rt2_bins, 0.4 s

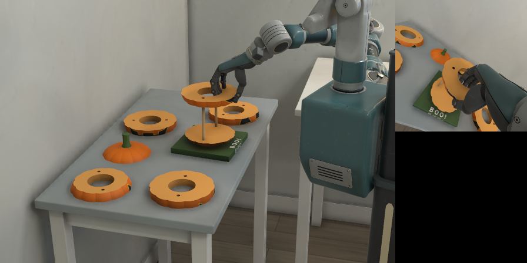R 465 -121 169, 13 9 -99, 95 27 15, 38, tips 15 19 124, 21 75 125, 4 69 125, -12 74 121, -28 68 109. Base. Camera -503 1350 841, 54 -74 -41, -81 -58 -2

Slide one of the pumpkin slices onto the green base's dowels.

0 128 128 111 128 128 128 195 128 128 128 128 128 128 128 128 128 128 128 128 128 128 128 128 128 128
